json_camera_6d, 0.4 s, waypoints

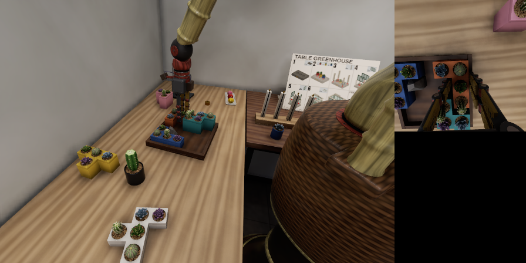R -70 -75 828, -5 82 57, 31 -53 79, 45. Base. Camera 464, 4 -82 -57
{"arm": {"position": [-0.070, -0.075, 0.828], "rotation": [-0.948, -0.218, 0.230, 0.313, -0.533, 0.786], "gripper": 0.045}, "base": [0.000, 0.000, 0.000]}

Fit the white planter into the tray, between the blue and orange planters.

{"arm": {"position": [-0.070, -0.082, 0.823], "rotation": [-0.948, -0.219, 0.229, 0.314, -0.533, 0.786], "gripper": 0.055}, "base": [0.000, 0.000, 0.000]}
